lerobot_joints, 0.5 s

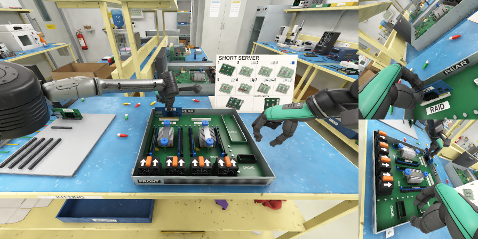R joints 118 86 -102 119 106 -60 -19, 445 -265 130, -1 0 -100, 64 77 -1, 22, tips 15 28 125, 24 66 125, 6 66 126, -10 40 66, -21 39 59. L joints 109 16 -110 73 57 -64 79, 689 54 82, 15 10 -98, -97 -16 -17, 0, tips 15 -40 123, 27 -49 125, 9 -53 125, -10 -43 56, -22 -42 51. Torso joints 218. Base. Camera 160 0 430, 79 0 -62, 0 -100 0
{"right_j1.pos": 117.6, "right_j2.pos": 85.9, "right_j3.pos": -102.0, "right_j4.pos": 119.4, "right_j5.pos": 106.3, "right_j6.pos": -60.3, "right_j7.pos": -19.0, "right_grip.pos": 23, "right_thumb_x.pos": 14.9, "right_thumb_y.pos": 28.4, "right_thumb_z.pos": 124.6, "right_index_x.pos": 23.6, "right_index_y.pos": 65.7, "right_index_z.pos": 125.2, "right_middle_x.pos": 6.4, "right_middle_y.pos": 65.8, "right_middle_z.pos": 125.5, "right_ring_x.pos": -9.8, "right_ring_y.pos": 40.5, "right_ring_z.pos": 65.9, "right_little_x.pos": -21.0, "right_little_y.pos": 39.1, "right_little_z.pos": 59.3, "left_j1.pos": 109.3, "left_j2.pos": 15.7, "left_j3.pos": -110.2, "left_j4.pos": 72.6, "left_j5.pos": 56.9, "left_j6.pos": -64.4, "left_j7.pos": 78.6, "left_grip.pos": 0, "left_thumb_x.pos": 14.7, "left_thumb_y.pos": -40.3, "left_thumb_z.pos": 123.2, "left_index_x.pos": 27.1, "left_index_y.pos": -48.9, "left_index_z.pos": 124.6, "left_middle_x.pos": 8.7, "left_middle_y.pos": -52.7, "left_middle_z.pos": 125.2, "left_ring_x.pos": -10.0, "left_ring_y.pos": -43.2, "left_ring_z.pos": 55.8, "left_little_x.pos": -21.9, "left_little_y.pos": -41.8, "left_little_z.pos": 51.1, "t1.pos": 218.1, "forward.pos": 0.0, "left.pos": 0.0, "turn_left.pos": 0.0}

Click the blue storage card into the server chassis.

{"right_j1.pos": 117.6, "right_j2.pos": 85.9, "right_j3.pos": -102.0, "right_j4.pos": 119.3, "right_j5.pos": 106.3, "right_j6.pos": -60.3, "right_j7.pos": -19.1, "right_grip.pos": 24, "right_thumb_x.pos": 14.8, "right_thumb_y.pos": 28.5, "right_thumb_z.pos": 124.6, "right_index_x.pos": 23.6, "right_index_y.pos": 65.7, "right_index_z.pos": 125.2, "right_middle_x.pos": 6.7, "right_middle_y.pos": 65.9, "right_middle_z.pos": 125.5, "right_ring_x.pos": -9.9, "right_ring_y.pos": 40.6, "right_ring_z.pos": 65.2, "right_little_x.pos": -21.5, "right_little_y.pos": 39.5, "right_little_z.pos": 59.3, "left_j1.pos": 108.6, "left_j2.pos": 15.6, "left_j3.pos": -110.3, "left_j4.pos": 72.2, "left_j5.pos": 56.6, "left_j6.pos": -63.9, "left_j7.pos": 78.5, "left_grip.pos": 0, "left_thumb_x.pos": 20.7, "left_thumb_y.pos": -67.3, "left_thumb_z.pos": 110.2, "left_index_x.pos": 20.2, "left_index_y.pos": -37.1, "left_index_z.pos": 118.9, "left_middle_x.pos": 4.6, "left_middle_y.pos": -38.2, "left_middle_z.pos": 116.6, "left_ring_x.pos": -10.1, "left_ring_y.pos": -43.5, "left_ring_z.pos": 55.5, "left_little_x.pos": -21.5, "left_little_y.pos": -41.8, "left_little_z.pos": 51.3, "t1.pos": 218.1, "forward.pos": 0.0, "left.pos": 0.1, "turn_left.pos": 0.0}
